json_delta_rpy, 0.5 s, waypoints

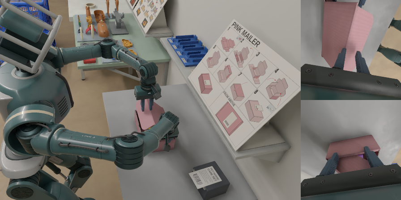R 523 -116 83, 1 32 -95, -100 1 -1, 70. L 483 11 187, 1 0 -100, -100 1 -1, 26. Base. Camera 215 -849 981, 24 73 -64, 96 -26 6

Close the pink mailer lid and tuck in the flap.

{"right": {"position": {"x": -0.4, "y": -0.6, "z": -12.7}, "rotation": {"roll": -0.7, "pitch": 0.4, "yaw": 0.1}}, "left": {"position": {"x": -4.5, "y": -0.1, "z": -32.9}, "rotation": {"roll": -0.4, "pitch": -0.2, "yaw": 0.2}, "grip": 0.43}, "base": {"forward": 0.1, "left": -0.1, "turn_left": 0.0}}
